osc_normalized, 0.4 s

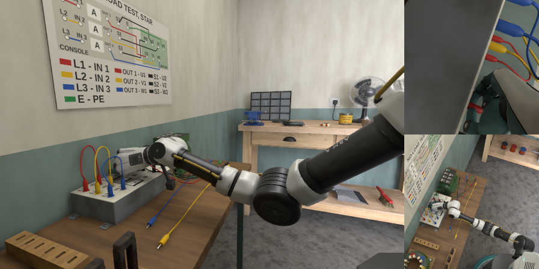R 730 -446 77, 74 -56 -38, 61 79 3, 2, tips 16 35 106, 18 58 109, 6 45 63, -10 44 56, -22 42 50. Base. Camera 291 122 306, 25 -95 -17, -97 -25 -2

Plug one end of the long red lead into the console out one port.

[-0.001, -0.011, 0.142, 0.106, 0.198, 0.001, 0.90, 0.008, 0.008, 0.001, 0.001, -0.004, -0.006, 0.000, -0.009, 0.048, 0.000, -0.016, 0.040, -0.001, -0.013, 0.039, 0.000, 0.000, 0.000]
